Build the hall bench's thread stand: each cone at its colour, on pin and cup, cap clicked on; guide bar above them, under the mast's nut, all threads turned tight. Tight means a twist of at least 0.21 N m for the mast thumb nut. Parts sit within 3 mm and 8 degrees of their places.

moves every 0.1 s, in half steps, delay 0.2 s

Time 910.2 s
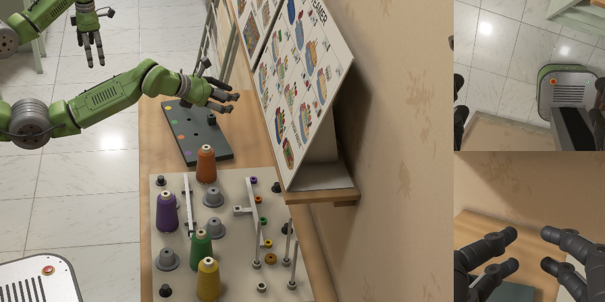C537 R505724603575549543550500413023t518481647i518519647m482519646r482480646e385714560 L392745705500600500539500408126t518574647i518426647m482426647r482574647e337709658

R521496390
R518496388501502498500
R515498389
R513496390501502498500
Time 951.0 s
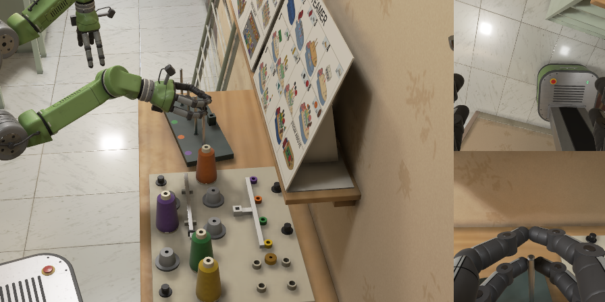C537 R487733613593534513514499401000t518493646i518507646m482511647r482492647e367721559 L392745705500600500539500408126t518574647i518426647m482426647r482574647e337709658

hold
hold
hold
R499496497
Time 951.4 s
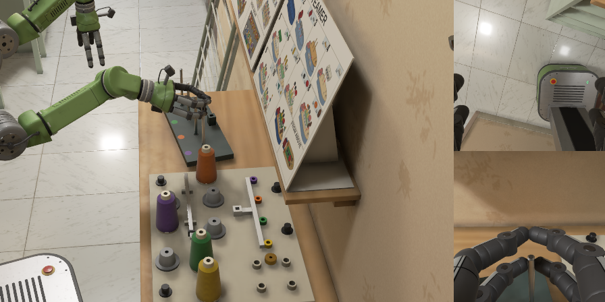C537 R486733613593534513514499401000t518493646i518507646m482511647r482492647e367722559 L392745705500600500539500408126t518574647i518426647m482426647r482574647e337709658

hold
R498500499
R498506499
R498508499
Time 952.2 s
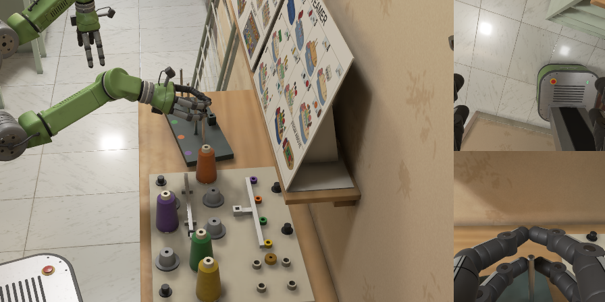C537 R487735613593534513514499401000t518493646i518507646m482511647r482492647e367722559 L392745705500600500539500408126t518574647i518426647m482426647r482574647e337709658

R496504498
R496510498
R497512501
R497512501
Rt500498499i500501499m500497498r500502498
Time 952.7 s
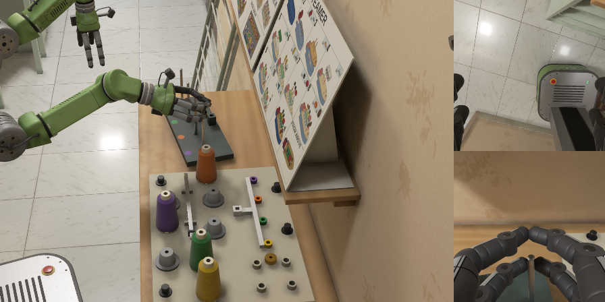C537 R486736613593534513514499401000t518493646i518507646m482511647r482492647e367723559 L392745705500600500539500408126t518574647i518426647m482426647r482574647e337709658

Rt500492500i500508500m500504499r500494499
R499498497t500488501i500512501m500508500r500490500
Rt500490501m500508500r500489500
Ri500507501r500493500
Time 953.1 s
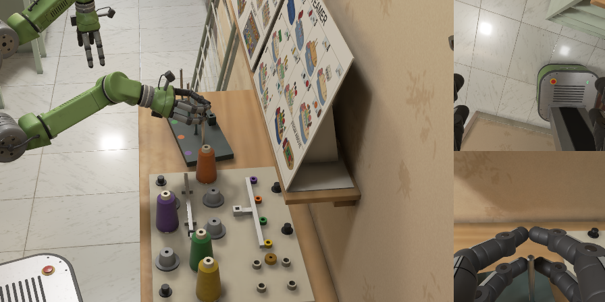C537 R486737613593534513514499401006t518489646i518510645m482513646r482489646e366723559 L392745706500600500539500408126t518574647i518426647m482426647r482574647e337709658

Rt500498500
Rr500499500
hold
hold
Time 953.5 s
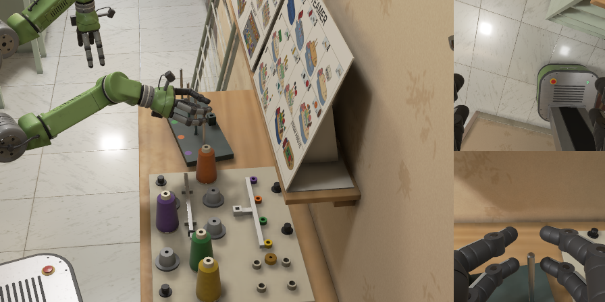C537 R486737613593534513514499401022t518481647i518519647m482519646r482481646e366723559 L392745705500600500539500408126t518574647i518426647m482426647r482574647e337709658

hold
hold
R515494501
R533486501500498500500
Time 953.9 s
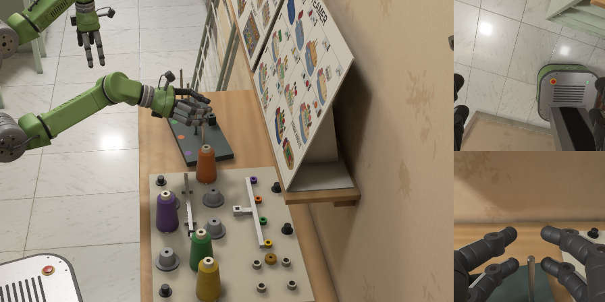C537 R486737613593534513514499401023t518481647i518519647m482520646r482481646e366723559 L392745705500600500539500408126t518574647i518426647m482426647r482574647e337709658

R549476496500496504500
R555472485499492511500t500497500i500503500m500503500r500497500
R546472471496486521500t500491500i500508500m500508500r500491500
R531476455494480530500t500487500i500513500m500513500r500487500e538466501
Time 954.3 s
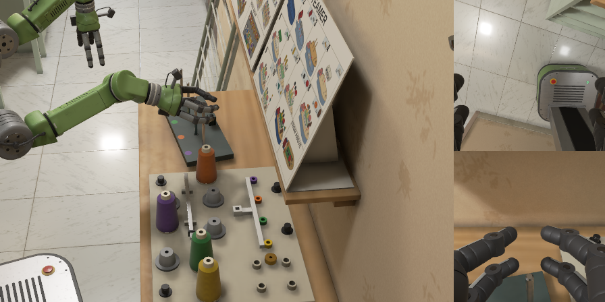C537 R494734613592536514516499401023t518481647i518520647m482520646r482481646e373720562 L392745706500600500539500408126t518574647i518426647m482426647r482574647e337709658

R518486437489472539500e546474494
R512496423487462545500e561478490
R505506413483458547500e572472485
R499512408479456547500e585460482
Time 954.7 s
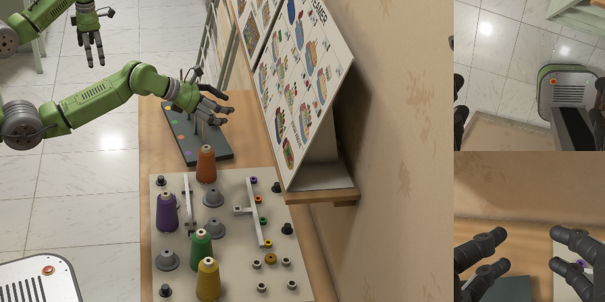C537 R500732603579557525531499405047t518468647i518531647m482531646r482469647e382715562 L392745706500600500539500408126t518574647i518426647m482426647r482574647e337709658

R496516406474456547500e587446479 Le502502501
R494520405470458546500
R492520404465458543500
R494520405462458539500
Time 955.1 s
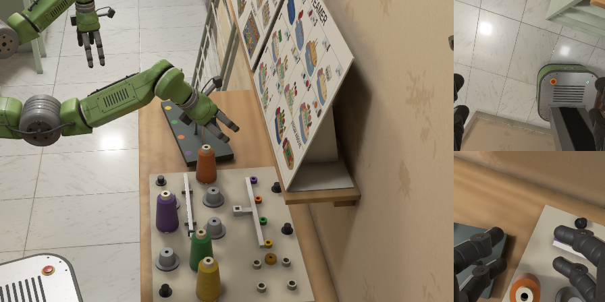C537 R500735585547582534559499419050t518467647i518533647m482533646r482467646e399705557 L392745705500600500539500408126t518574647i518426647m482426647r482574647e337709658

R495518408460458536500
R496520411456460534500
R496520413453460530500
R496522415453460526500
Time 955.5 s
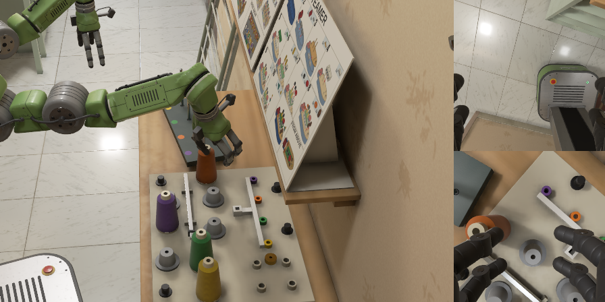C537 R498740565514597519581500441050t518467647i518533647m482533646r482467646e415693554 L392745705500600500539500408126t518574647i518426647m482426647r482574647e337709658

R496526420452462521500
R494530428454464515500
R494536445463472511500
R495542462472480506500
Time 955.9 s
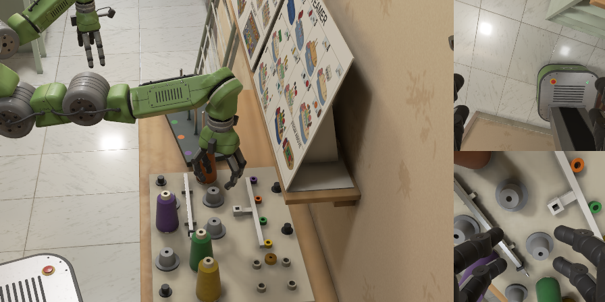C537 R497746547495599488594501466050t518467647i518533647m482533646r482467646e423692555 L392745705500600500539500408126t518574647i518426647m482426647r482574647e337709658

R497544479484490501500
R497540492491496500500
R498524499
hold
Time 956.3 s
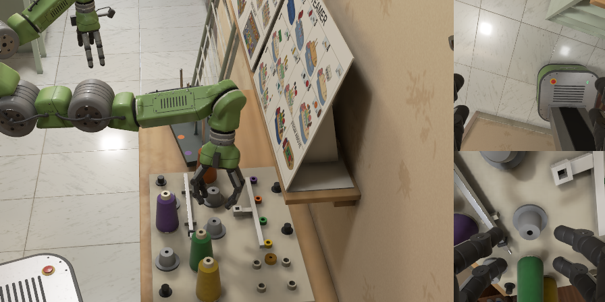C537 R497754539493596472598501478050t518467647i518533647m482533646r482467646e424698556 L392745705500600500539500408126t518574647i518426647m482426647r482574647e337709658

R497498501499500497500
R497498501
R497502501
R496516503
